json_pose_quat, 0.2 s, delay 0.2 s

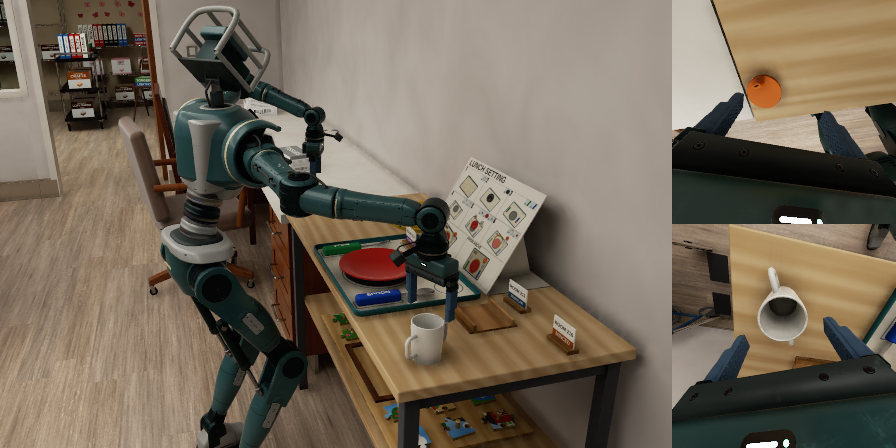R 187 -777 925, 2 0 -100, -13 99 0, 100. L 454 203 945, -1 0 -100, -62 -78 1, 102. Base. Camera -593 -1695 1562, 48 80 -35, 86 -52 -1
{"right": {"position": [0.187, -0.777, 0.925], "rotation": [0.010, -0.066, 0.998, 0.000], "gripper": 0.100}, "left": {"position": [0.454, 0.203, 0.945], "rotation": [0.001, 0.944, -0.329, -0.005], "gripper": 0.102}, "base": [0.000, 0.000, 0.000]}

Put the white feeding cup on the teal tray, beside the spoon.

{"right": {"position": [0.184, -0.783, 0.924], "rotation": [0.007, -0.078, 0.997, -0.001]}}
